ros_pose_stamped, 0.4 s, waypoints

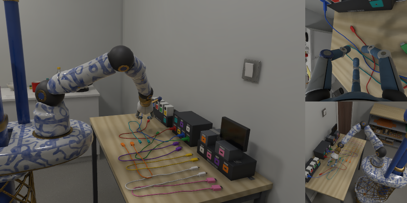R 556 194 84, 26 65 -72, -26 -67 -70, 32, tips 0 -24 147, 21 12 147, -21 12 146. Base. Camera 59 -1051 547, 38 88 -27, 92 -39 4
pose: {position: {x: 0.5559, y: 0.1936, z: 0.0839}, orientation: {x: -0.910, y: 0.174, z: -0.071, w: 0.369}}
gripper: {position: 0.0320}
thumb: {thumb_x: 0.0000, thumb_y: -0.0242, thumb_z: 0.1469}
index: {index_x: 0.0207, index_y: 0.0117, index_z: 0.1467}
middle: {middle_x: -0.0207, middle_y: 0.0121, middle_z: 0.1465}
base: {forward: 0.0000, left: 0.0000, turn_left: 0.000}

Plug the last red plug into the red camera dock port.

pose: {position: {x: 0.5742, y: 0.2711, z: 0.0990}, orientation: {x: -0.883, y: 0.278, z: -0.118, w: 0.360}}
thumb: {thumb_x: 0.0000, thumb_y: -0.0244, thumb_z: 0.1469}
index: {index_x: 0.0209, index_y: 0.0119, index_z: 0.1467}
middle: {middle_x: -0.0208, middle_y: 0.0123, middle_z: 0.1464}
